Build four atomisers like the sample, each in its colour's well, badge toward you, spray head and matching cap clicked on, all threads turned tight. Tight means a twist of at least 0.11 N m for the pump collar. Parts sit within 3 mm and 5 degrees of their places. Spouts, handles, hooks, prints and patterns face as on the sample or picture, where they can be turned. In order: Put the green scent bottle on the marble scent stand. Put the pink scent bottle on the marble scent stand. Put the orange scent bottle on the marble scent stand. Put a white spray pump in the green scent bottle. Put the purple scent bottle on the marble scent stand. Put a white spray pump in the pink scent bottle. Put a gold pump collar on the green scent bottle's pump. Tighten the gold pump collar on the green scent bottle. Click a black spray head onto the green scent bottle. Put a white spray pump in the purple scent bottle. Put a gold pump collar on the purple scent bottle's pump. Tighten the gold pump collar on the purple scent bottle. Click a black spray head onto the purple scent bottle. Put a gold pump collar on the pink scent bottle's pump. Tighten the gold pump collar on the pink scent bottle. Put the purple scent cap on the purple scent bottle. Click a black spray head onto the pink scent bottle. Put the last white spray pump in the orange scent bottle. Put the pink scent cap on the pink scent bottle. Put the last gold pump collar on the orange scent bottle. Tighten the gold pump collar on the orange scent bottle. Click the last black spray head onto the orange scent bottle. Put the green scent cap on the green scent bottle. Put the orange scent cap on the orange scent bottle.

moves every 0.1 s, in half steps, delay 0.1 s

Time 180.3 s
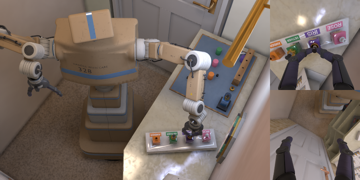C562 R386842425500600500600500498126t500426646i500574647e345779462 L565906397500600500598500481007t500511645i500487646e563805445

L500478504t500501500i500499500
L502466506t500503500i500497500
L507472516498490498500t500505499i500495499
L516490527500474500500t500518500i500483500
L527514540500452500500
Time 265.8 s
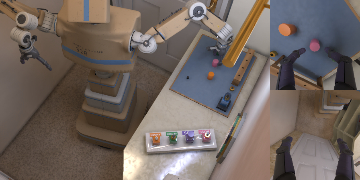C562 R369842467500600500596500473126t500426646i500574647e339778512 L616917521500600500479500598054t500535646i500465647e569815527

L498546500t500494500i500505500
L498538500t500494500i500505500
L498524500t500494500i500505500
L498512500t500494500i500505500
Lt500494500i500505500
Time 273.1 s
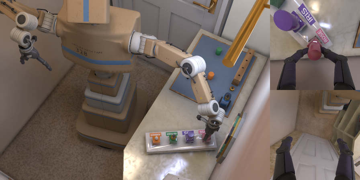C562 R369842466500600500596500473126t500426646i500574647e339778513 L588909398500600499554501584030t500523646i500476646e559817446

L498448506500498500500t500508500i500492500
L501450508500494500500t500509500i500492500
L505460518500476500500t500506500i500495500
L512472531502456500500i500499500e503480518
L517482541502438502500e512486525
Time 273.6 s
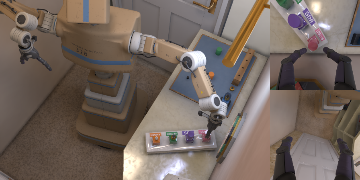C562 R369842466500600500596500473126t500426646i500574647e339778513 L589897400501600499544501590047t500532646i500468646e559811449

L519486547500424500500
L520492549500418500500
L520494549500420500500
L517496545502436500500
L515496535502454500500
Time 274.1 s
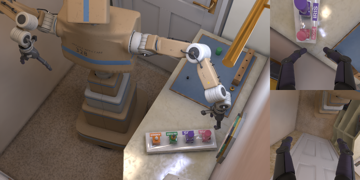C562 R369842466500600500596500473126t500426646i500574647e339778513 L594894412500600499477501597047t500532646i500469646e565810459

L508498522502476500500
hold
L498500504500500500500
hold
hold
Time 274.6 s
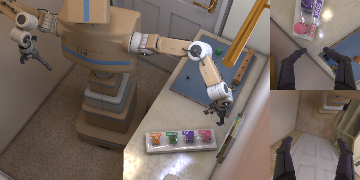C562 R369842466500600500596500473126t500426646i500574647e339778513 L596894415500600500462500592047t500532646i500469646e568811462

hold
hold
B500501504
B498504516
B496509533
B494514550
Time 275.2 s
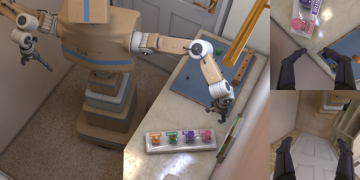C562 R372843464500600500597500476126t500426646i500574647e340778511 L600894420500600500459500591047t500532646i500469646e569811464

B492517561
B491518566
B491517565
B492516561
B494514550
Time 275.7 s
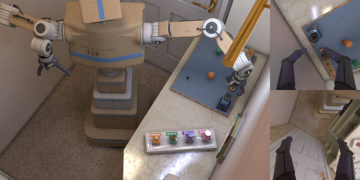C562 R396842452500600500600500498126t500426646i500574647e353778491 L628894461500600500440500580047t500532646i500469646e587811495

B496510535
B498505518
hold
hold
hold
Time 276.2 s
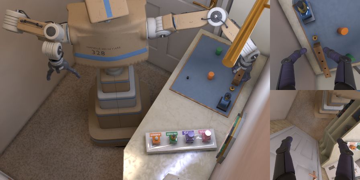C562 R405843449500600500600500507126t500426646i500574647e361779482 L636894477500600500433500574047t500532646i500469646e594810512

hold
L498520504
L498540502
L498566502
L498586502
